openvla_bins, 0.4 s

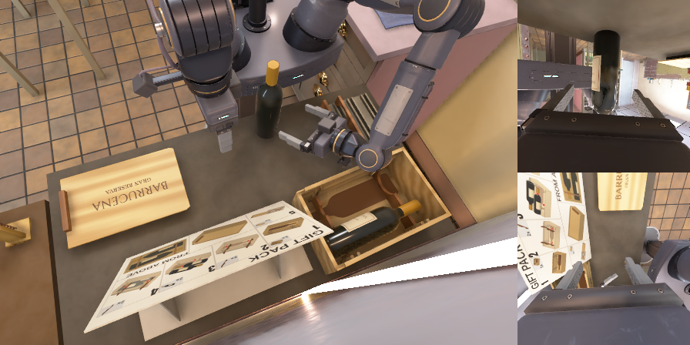R -77 -85 546, -4 40 92, -41 -84 35, 80. L 104 -138 815, -75 -44 50, -64 68 -36, 110. Base. Camera 1625, 4 -40 -92

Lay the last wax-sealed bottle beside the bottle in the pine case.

128 128 128 128 128 128 184 126 127 128 133 128 120 254 128 128 128
